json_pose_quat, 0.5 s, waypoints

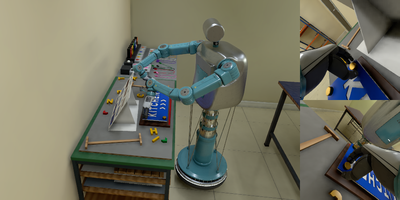R 436 -260 895, -4 1 -100, -95 31 4, 40, tips 15 19 124, 24 74 125, 7 74 125. L 549 113 896, 2 3 -100, -42 -91 -3, 35, tips 15 -21 124, 24 -72 125, 6 -72 125. Base. Camera 811 1461 1820, -18 -85 -50, -98 19 2
{"right": {"position": [0.436, -0.260, 0.895], "rotation": [0.012, 0.586, -0.810, -0.017], "gripper": 0.040, "thumb": [0.015, 0.019, 0.124], "index": [0.024, 0.074, 0.125], "middle": [0.007, 0.074, 0.125]}, "left": {"position": [0.549, 0.113, 0.896], "rotation": [0.016, -0.976, 0.215, -0.005], "gripper": 0.035, "thumb": [0.015, -0.021, 0.124], "index": [0.024, -0.072, 0.125], "middle": [0.006, -0.072, 0.125]}, "base": [0.000, 0.000, 0.000]}

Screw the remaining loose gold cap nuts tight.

{"right": {"position": [0.435, -0.259, 0.897], "rotation": [0.007, 0.587, -0.810, -0.015], "gripper": 0.036, "thumb": [0.015, 0.021, 0.124], "index": [0.024, 0.072, 0.125], "middle": [0.007, 0.073, 0.125]}, "left": {"rotation": [0.016, -0.977, 0.215, -0.004], "thumb": [0.015, -0.022, 0.124]}}
